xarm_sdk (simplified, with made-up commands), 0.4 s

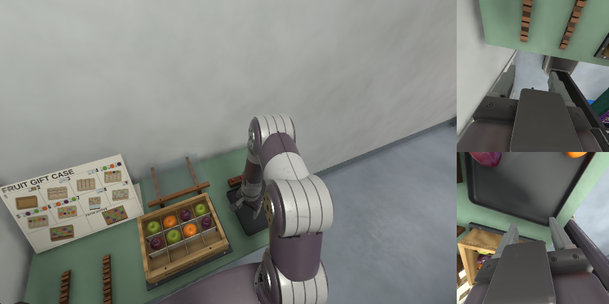R 364 -272 100, 1 1 -100, -86 -52 -1, 66. L 244 407 169, 0 0 -100, 0 -100 0, 70. Base. Camera 16 -31 884, 63 -28 -72, -40 -92 0
right.set_servo_cartesian([364.5, -272.0, 99.7, -179.5, 0.2, -58.9])
right.set_gripper_position(596)
left.set_servo_cartesian([243.6, 407.1, 169.0, 180.0, 0.3, 0.0])
left.set_gripper_position(630)
base.move(0.0, 0.0, 0.0)

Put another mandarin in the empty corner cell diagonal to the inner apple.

right.set_servo_cartesian([353.6, -373.1, 95.4, -179.8, -0.2, -56.2])
right.set_gripper_position(623)
left.set_servo_cartesian([243.7, 406.8, 169.1, 180.1, 0.3, 0.0])
